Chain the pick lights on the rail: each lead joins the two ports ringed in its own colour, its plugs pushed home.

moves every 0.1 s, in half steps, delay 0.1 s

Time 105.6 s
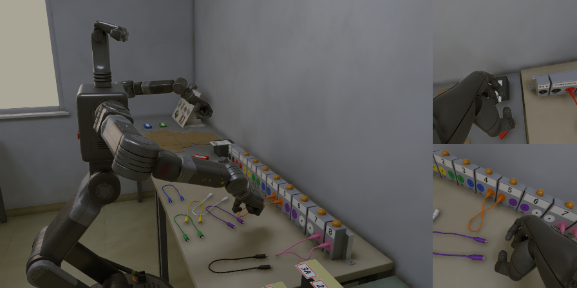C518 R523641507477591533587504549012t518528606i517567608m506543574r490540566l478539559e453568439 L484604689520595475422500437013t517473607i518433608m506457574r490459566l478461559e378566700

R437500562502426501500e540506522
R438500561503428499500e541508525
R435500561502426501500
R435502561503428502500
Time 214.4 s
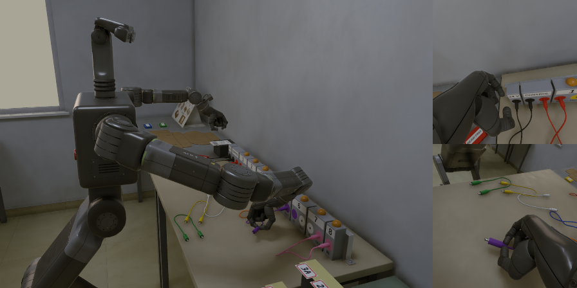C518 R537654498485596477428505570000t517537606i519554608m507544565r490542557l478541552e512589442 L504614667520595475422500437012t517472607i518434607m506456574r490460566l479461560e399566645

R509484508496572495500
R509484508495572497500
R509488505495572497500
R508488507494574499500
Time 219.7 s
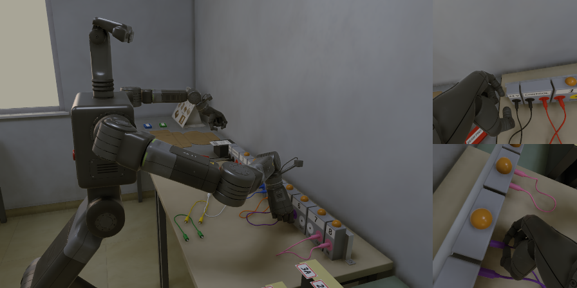C518 R564654516519589541520538410000t513538605i519555609m507545563r490543556l478542551e512592452 L504614667520595475422500437012t517472607i518434607m506456574r490460566l479461560e399566645

hold
hold
R516494505t505509496i502489493e505488510
R516494508t506515492i503484489m500500501r500500501l501500501
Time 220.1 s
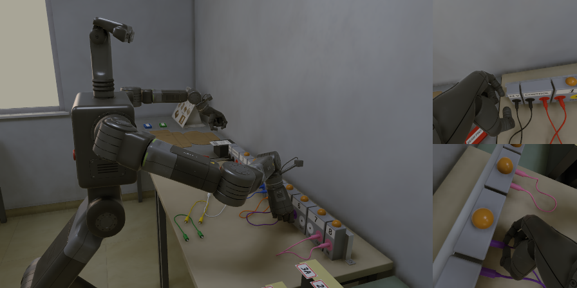C518 R564654517519589541520538410000t513538605i519555609m507545563r490543556l478542551e512592452 L504614667520595475423500437012t517472607i518434607m506456574r490460566l479461560e399566645

R517494510t506517490i504481487
R517492510t507517490r499500500
R519492511r500500499l500500499
Rm500500499
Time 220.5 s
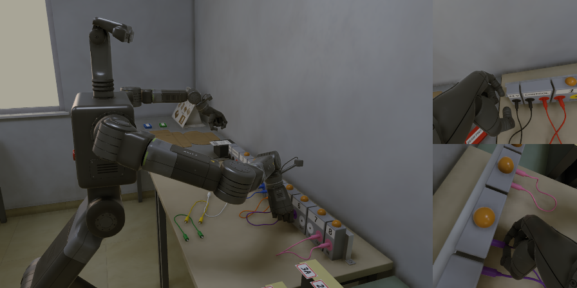C518 R564654517519589541520537409000t513540605i519555609m507545563r490543557l478542552e513591453 L504614667520595475422500437012t517472607i518434607m506456574r490460566l479461560e399566645

hold
R520492510
hold
hold
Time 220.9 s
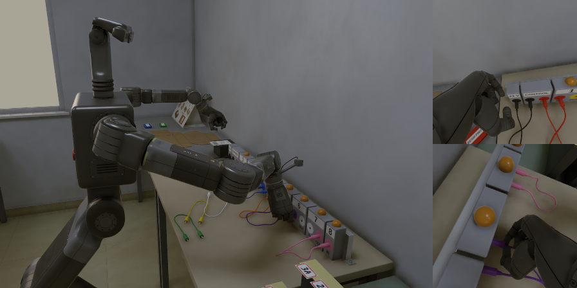C518 R564654518519589541520537409000t514540605i519555609m507545563r490543556l478542551e513591454 L503614667520595475422500437012t517472607i518434607m506456574r490460566l479461560e399566645

hold
R511496502t506514491i504483488m500500501l500500501
R503498499t505504498i502493494m500499505r500499502l500500503
R501498498t504493502i500506498m500498508r500498507l500499505
Rt503488502i499511499m500500506r500498505l501498504
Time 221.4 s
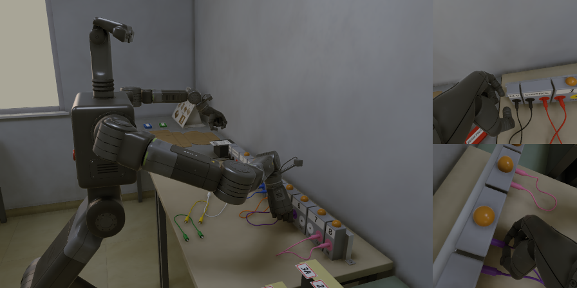C518 R564654518520589541520538410000t514539605i519555608m507544564r490542557l478542552e513591453 L504614667520595475423500437012t517472607i518434607m506456574r490460566l479461560e399566645

R502494497t503487503i498511500m499500506l500499503
R494488494t503490502m499500505r500500502
R478478494t500498500i499501500r500500502l500500502
R462466498500498500500i500499500m500500501r500500502
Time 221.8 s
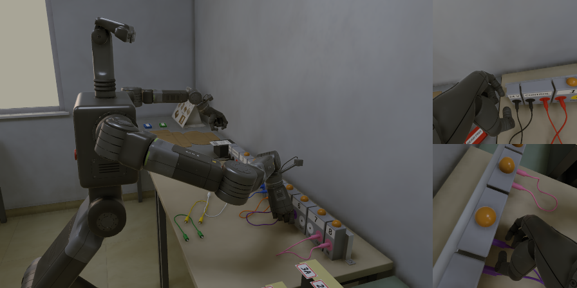C518 R564653518520589542521538410014t518527607i517567607m506543573r490541562l478540556e513591452 L504614668520595475423500437012t517472607i518434607m506456574r490460566l479461560e399566645

R437458511497488498500r500500502
R417456530494476494500r500500502l501500501
R399462552492462490500t500501500r500500502e504488512
R391470565491454488500e506490529
